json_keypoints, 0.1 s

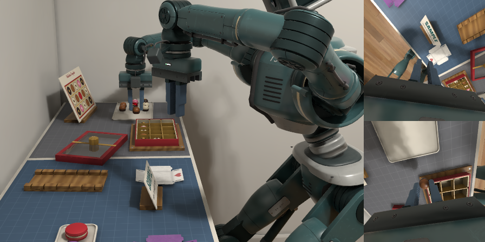R 436 -360 73, 0 -2 -100, -99 15 0, 25. L 410 163 205, -1 1 -100, 54 -84 -1, 16. Base. Camera 612 1070 467, -22 -93 -30, -97 23 2
{"right": {"points": [436.1, -358.3, 192.7, 457.7, -363.5, 72.7, 413.4, -356.9, 72.8]}, "left": {"points": [411.2, 162.3, 325.2, 420.0, 148.0, 205.1, 400.6, 178.1, 205.4]}, "base": [0.0, 0.0, 0.000]}

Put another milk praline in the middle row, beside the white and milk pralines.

{"right": {"points": [424.3, -307.5, 192.7, 444.9, -311.9, 72.6, 401.8, -305.5, 72.9]}, "left": {"points": [411.1, 162.4, 325.1, 420.0, 148.1, 205.0, 400.6, 178.2, 205.3]}, "base": [0.0, -0.1, 0.000]}
